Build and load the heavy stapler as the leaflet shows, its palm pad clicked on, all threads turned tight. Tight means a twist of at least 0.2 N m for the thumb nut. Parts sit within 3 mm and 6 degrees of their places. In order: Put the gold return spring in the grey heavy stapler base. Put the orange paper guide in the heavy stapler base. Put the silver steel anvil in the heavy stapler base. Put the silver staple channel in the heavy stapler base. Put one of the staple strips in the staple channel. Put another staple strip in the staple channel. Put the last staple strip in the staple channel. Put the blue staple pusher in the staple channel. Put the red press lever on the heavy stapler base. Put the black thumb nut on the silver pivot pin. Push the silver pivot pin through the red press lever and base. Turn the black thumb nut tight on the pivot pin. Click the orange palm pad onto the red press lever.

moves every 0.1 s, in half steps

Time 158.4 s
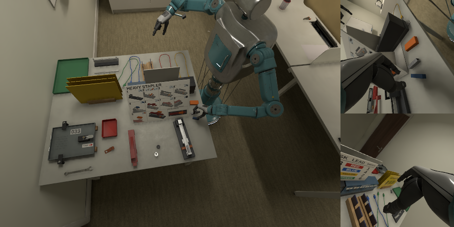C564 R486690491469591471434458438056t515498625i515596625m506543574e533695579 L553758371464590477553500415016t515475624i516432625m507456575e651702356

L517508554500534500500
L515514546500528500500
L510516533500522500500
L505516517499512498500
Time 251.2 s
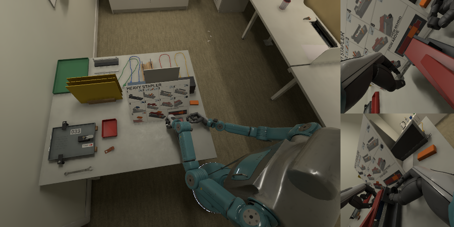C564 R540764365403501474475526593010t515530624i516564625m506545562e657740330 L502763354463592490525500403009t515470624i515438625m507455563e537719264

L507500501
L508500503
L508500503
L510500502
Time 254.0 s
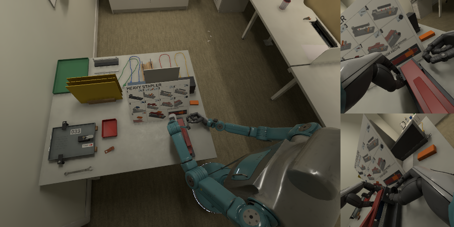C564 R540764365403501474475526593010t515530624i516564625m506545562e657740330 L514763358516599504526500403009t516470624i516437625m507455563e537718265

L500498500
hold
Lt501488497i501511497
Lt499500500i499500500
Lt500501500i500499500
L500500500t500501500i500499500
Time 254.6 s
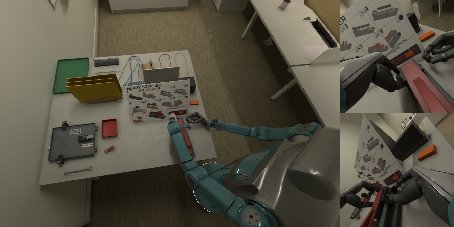C564 R540764365403501474475526593010t515530624i516564625m506545562e657740330 L514763358516599504526500403011t515472624i516436626m507455563e537718265

Lt501501500i501498500
Lt500502500
Li500498500
hold
L497500499m500501505
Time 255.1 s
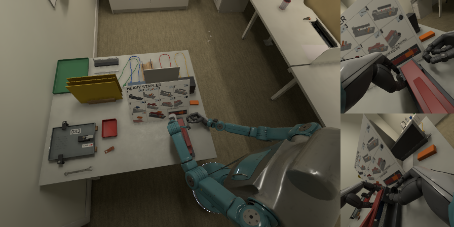C564 R540764365403501474475526593010t515530624i516564625m506545562e657740330 L514763358516599504526500403015t515474624i516433626m507455563e537718265

L493500499i499499500m500500506
L492500497t500496500i499505500m500501510
hold
Lt500496500i500506500
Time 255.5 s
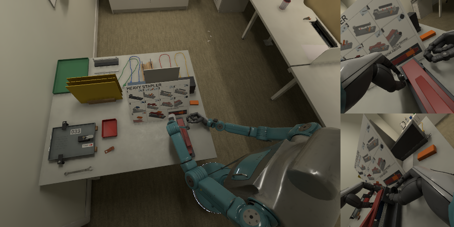C564 R540764365403501474475526593010t515530624i516564625m506545562e657740330 L513763357516599504526500403011t516472624i515435626m507457572e537718265

Li501505498
Lt500487496i502514495m500500498
Lt502478492i504522491m500500497
Lt502474490i504524490m500500497
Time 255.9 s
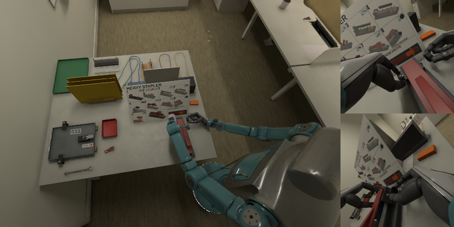C564 R540764365403501474475526593010t515530624i516564625m506545562e657740330 L513763357516599504526500403009t516471624i515438625m507456572e537718265

L498500501t502475491m500500497
Lm500500497
Lm500500497
Lm500500497
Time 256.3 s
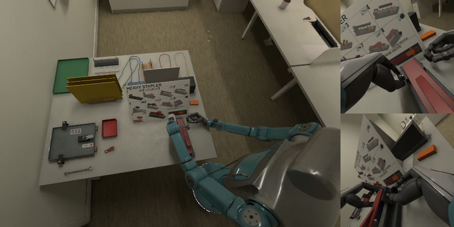C564 R540764365403501474475526593010t515530624i516564625m506545562e657740330 L513763357516599504526500403008t515470624i515438625m507456568e537717265

L502500499
L503500501m500500497
L503500501
L505500502i504524490m500500497
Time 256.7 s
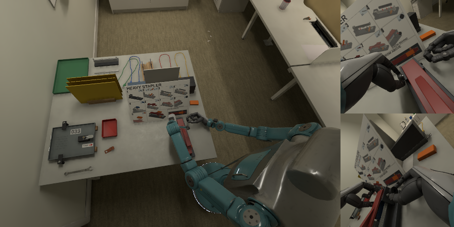C564 R540764365403501474475526593010t515530624i516564625m506545562e657740330 L513763357516599504526500403008t515470624i516438625m507456565e537718265

hold
L504500500
L504500500t503476491m500499499
L504500500
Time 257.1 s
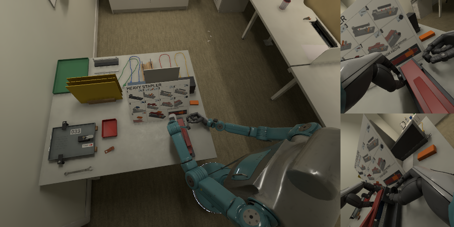C564 R540764365403501474475526593010t515530624i516564625m506545562e657740330 L514763357516599504526500403008t515470624i515438625m507456563e537718265

L503500501
hold
hold
R499500498
R495502498
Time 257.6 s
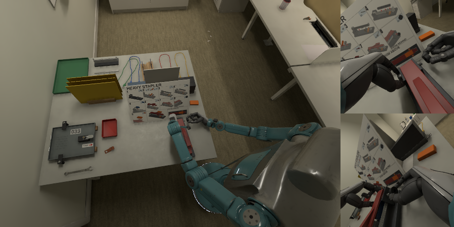C564 R540764365403501474475526593010t515530624i516564625m506545562e657740330 L514763358516599504526500403008t515470624i516438625m507455563e537718265

R492502497498500501500
R490500498
R490500498
R489500496
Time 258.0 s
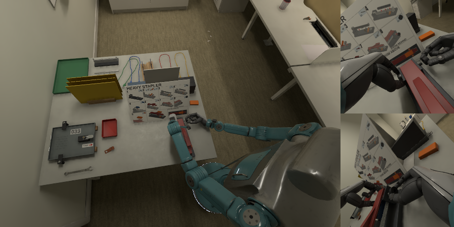C564 R538764364403500474475526593010t515530624i516564625m506545562e655739330 L514763358516599504526500403008t515470624i516438625m507455563e537718265

R489500496500498500500
R492500497
R496500500
R495500498
